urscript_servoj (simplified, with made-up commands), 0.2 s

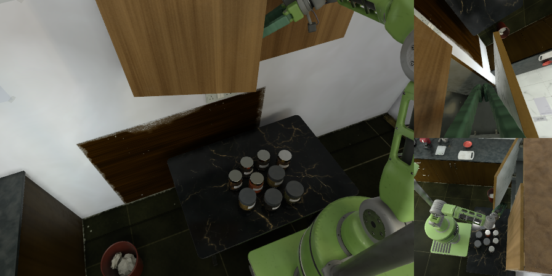R joints 9 19 83 56 70 -91, 725 153 1538, 34 74 -58, -91 41 0, 0. Torso joints 200. Camera 5 490 2066, 58 -15 -80, -34 -94 -6
servoj([0.1499, 0.3245, 1.4571, 0.9787, 1.2257, -1.5852])
rq_move(255)
set_torso([0.200])

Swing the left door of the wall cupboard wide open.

servoj([0.1470, 0.3240, 1.4663, 0.9943, 1.2181, -1.5967])
rq_move(254)
